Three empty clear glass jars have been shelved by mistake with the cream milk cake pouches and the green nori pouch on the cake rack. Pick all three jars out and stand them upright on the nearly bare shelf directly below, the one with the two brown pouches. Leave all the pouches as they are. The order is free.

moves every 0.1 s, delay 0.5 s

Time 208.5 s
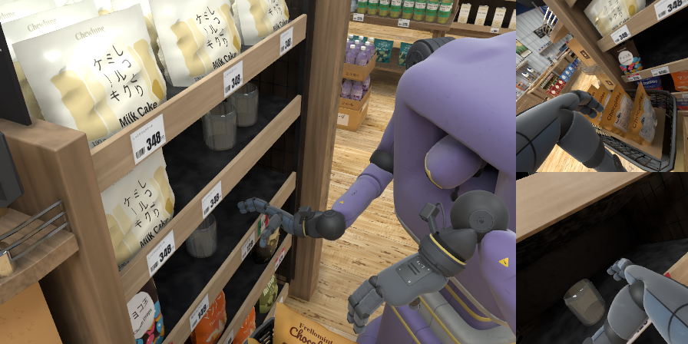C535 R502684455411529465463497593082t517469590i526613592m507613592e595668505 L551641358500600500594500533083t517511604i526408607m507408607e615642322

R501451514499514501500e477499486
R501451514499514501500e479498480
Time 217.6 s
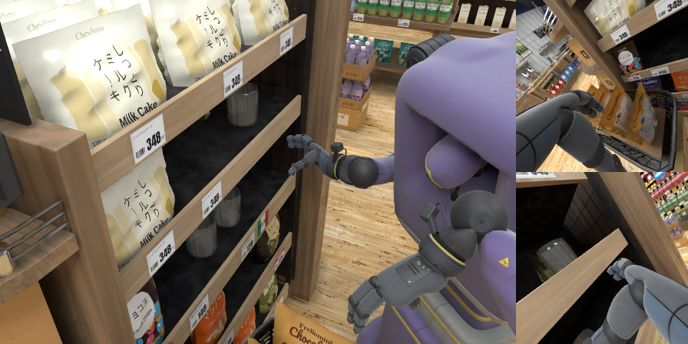C535 R521648490403523510510498600082t517469590i526613592m507613592e609667511 L551641358500600500594500533083t517511604i526408607m507408607e615642322

R486474517500506501500e468496492
R486487513500502501500
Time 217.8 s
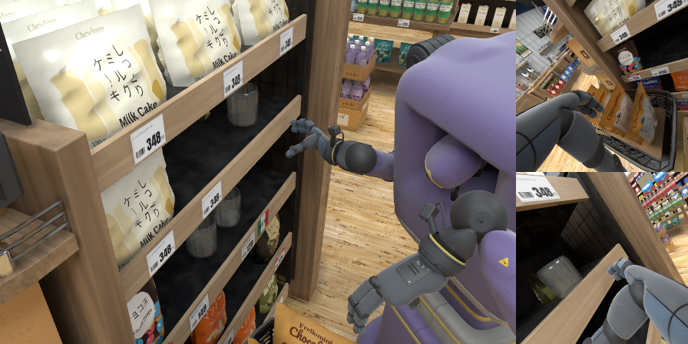C535 R521637494405522520520498598082t517469590i526613592m507613592e603668505 L551641358500600500594500533083t517511604i526408607m507408607e615642322

R492494507
hold
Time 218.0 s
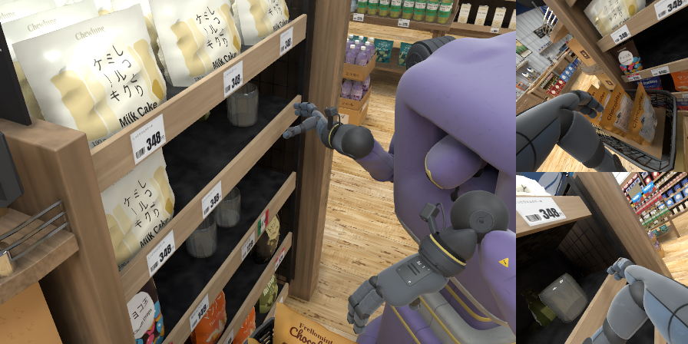C535 R520627498407522529529499596082t517469590i526613592m507613592e595669500 L551641358500600500594500533083t517511604i526408607m507408607e615642322

hold
hold
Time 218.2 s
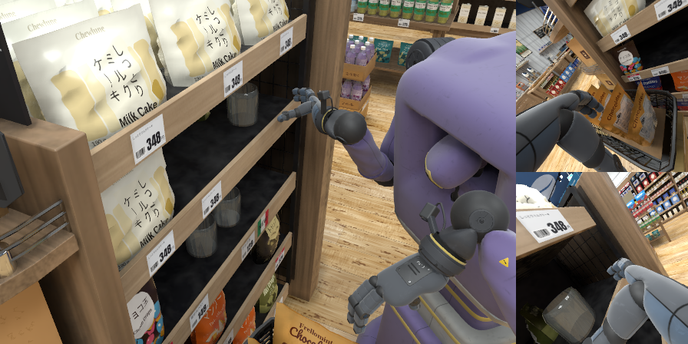C535 R517622502408522534534499594082t517469590i526613592m507613592e588668497 L551641358500600500594500533083t517511604i526408607m507408607e615642322

hold
R489500506t500505505i500489508m500489508
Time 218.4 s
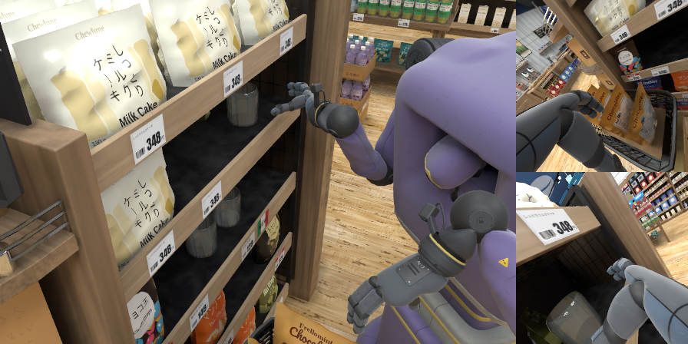C535 R515620503408521534535499594082t517469590i526613592m507613592e585667498 L551641358500600500594500533083t517511604i526408607m507408607e615642322

R476502512t500511509i500488510m500488510
R466503516i500488509m500488509
R462504517t500508506i500488508m500488508e479493508
R465502516i500487506m500487506e480492508
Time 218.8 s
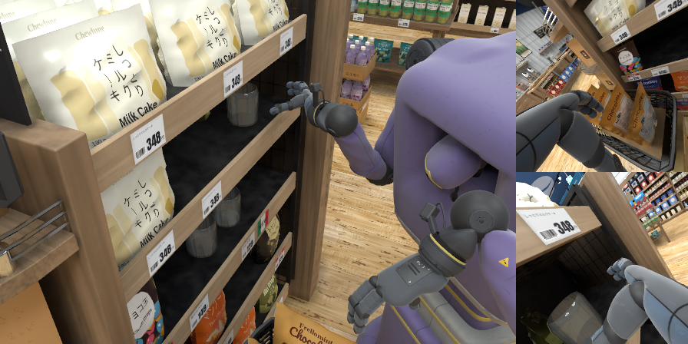C535 R515620503408521534535499594082t517469590i526613592m507613592e586667498 L551641358500600500594500533083t517511604i526408607m507408607e615642322

R471501512t500504502i500487504m500487504e483493505
R482500507t500507503i500489501m500489501
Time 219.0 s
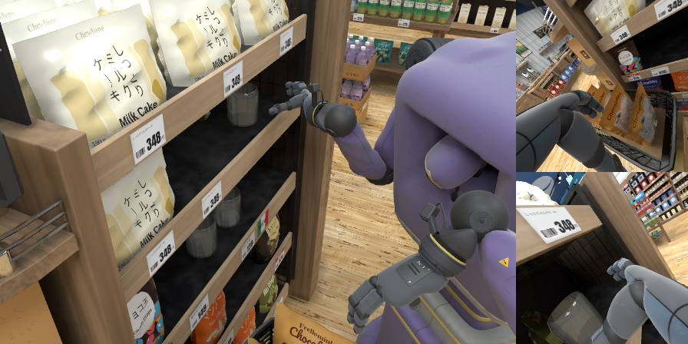C535 R511621505408521534535499594082t517471593i526608596m507608596e583666499 L551641358500600500594500533083t517511604i526408607m507408607e615642322

R492500504t500511504i500494500m500494500
R498499502t500508503i500497500m500497500
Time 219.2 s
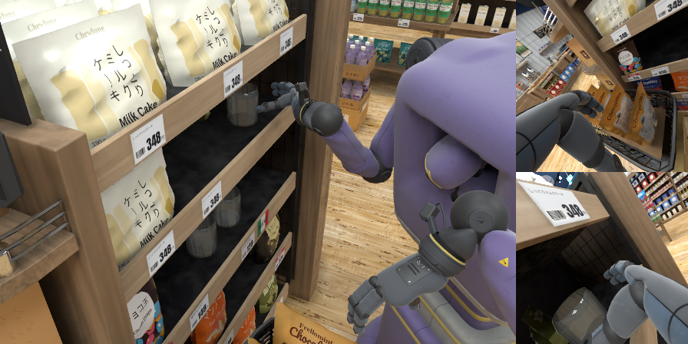C535 R503622508408521534535499594082t517478598i526601602m507601602e579665501 L551641358500600500594500533083t517511604i526408607m507408607e615642322

Rt500504501i500496501
Rt500510502i500488501m500493501
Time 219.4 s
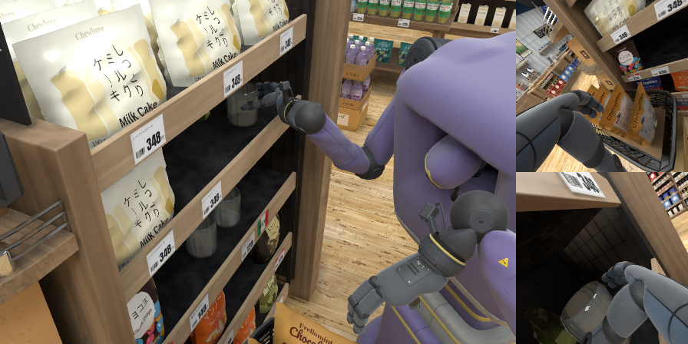C535 R495623512408521534535499594082t517481601i526593606m507593606e575663502 L551641358500600500594500533083t517511604i526408607m507408607e615642322

Rt501520503i500481500m500489501
Rt501522503i500480499m500489500
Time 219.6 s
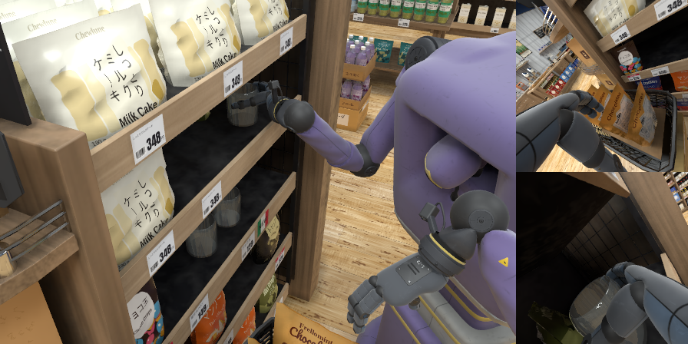C535 R492623513408521534535499594082t517485602i526586606m507586606e574663502 L551641358500600500594500533083t517511604i526408607m507408607e615642322

Rt501523504i500474497m500483499
R502498499t500522504i500477498m500484499
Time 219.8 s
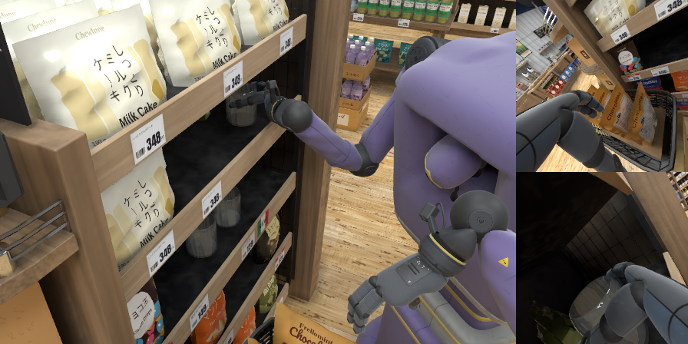C535 R491623513408521534535499594082t517489604i526586606m507586606e574663502 L551641358500600500594500533083t517511604i526408607m507408607e615642322

R509494496500501500500t500526504i500476497
R517487492500502500500i500477498
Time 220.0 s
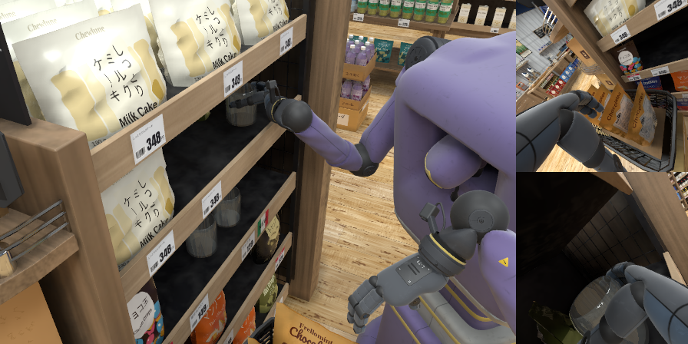C535 R491623513408521534534499594078t517491604i526584607m507584607e574663502 L551641358500600500594500533083t517511604i526408607m507408607e615642322

R523479490500502500500
R527475488500503500500i500476498
R535482484500504500500
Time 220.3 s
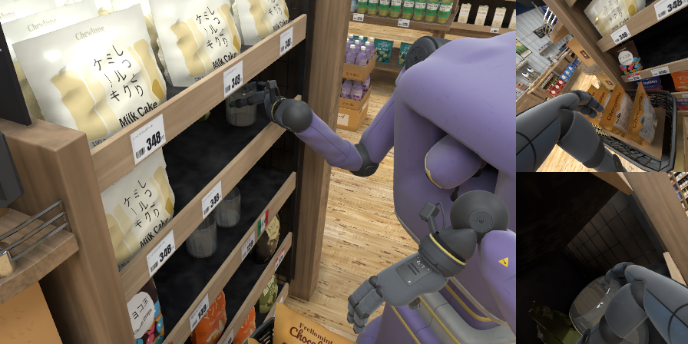C535 R491623513408521534534499594077t517490604i526583607m507583607e574663502 L551641358500600500594500533083t517511604i526408607m507408607e615642322

R544492479500504501500e511505487
R550498477500504501500e518507488
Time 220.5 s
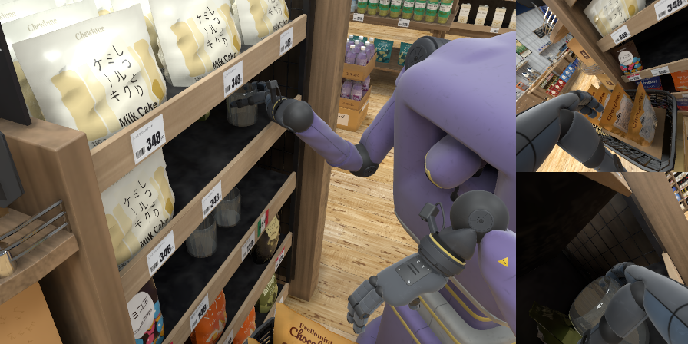C535 R494622512409521535535499594078t517489604i526583606m507583606e574663501 L551641358500600500594500533083t517511604i526408607m507408607e615642322

R548503479e529509480
R539518486500498500500e548513490
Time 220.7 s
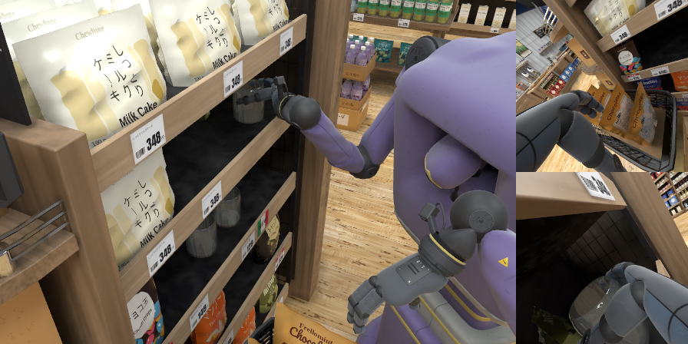C535 R499617509409521536537498593078t516489604i526584606m507584606e573663498 L551641358500600500594500533083t517511604i526408607m507408607e615642322

R528535493500492500500
R516546501500488500500
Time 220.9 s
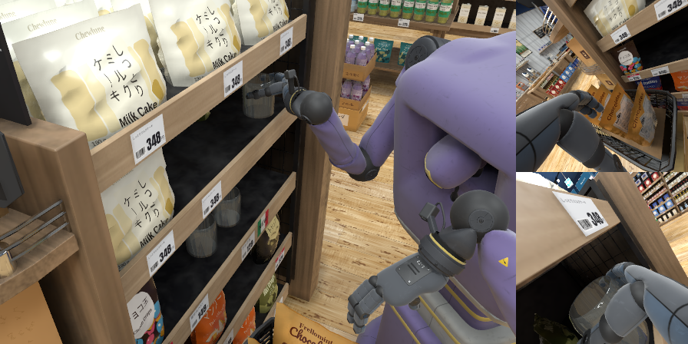C535 R507614505410521539540499592078t516489604i526583606m507584606e575664495 L551641358500600500594500533083t517511604i526408607m507408607e615642322

R507551507500485500500
R504553508500484500500
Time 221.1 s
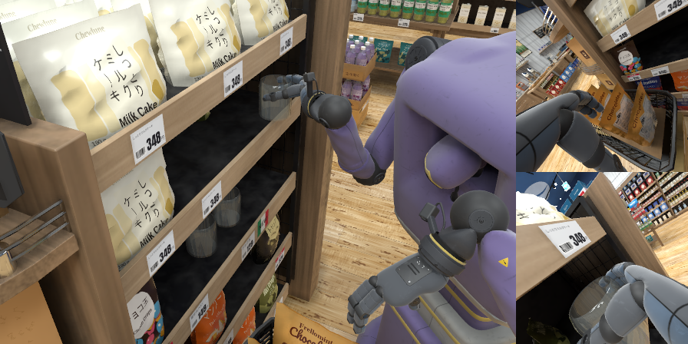C535 R518614500411520541542499591078t516489604i526583606m507584606e581666491 L551641358500600500594500533083t517511604i526408607m507408607e615642322

R504553508500483500500e549481547
R503552508500483500500
